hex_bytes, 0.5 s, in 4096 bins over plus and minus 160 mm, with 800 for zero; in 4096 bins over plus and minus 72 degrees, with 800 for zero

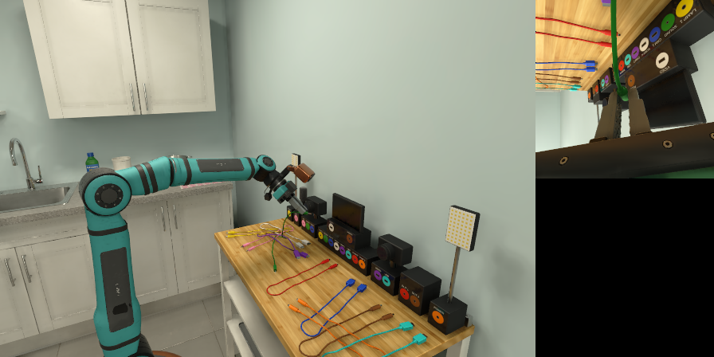R 122 426 1055, 67 68 -31, 40 2 92, 11. Camera 1482, -1 27 96, 100 3 0

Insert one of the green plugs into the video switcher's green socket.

A4096EBBD56C7FA5B6FFF
